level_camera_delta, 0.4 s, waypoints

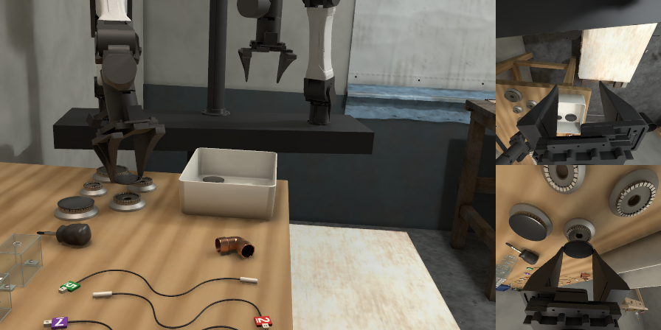R -218 321 973, 24 92 -32, 80 0 60, 54. L 44 173 1334, -1 100 -2, 99 1 12, 75. Camera 384, 1 29 96, 100 -5 0

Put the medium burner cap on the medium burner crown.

R499515500500500500490
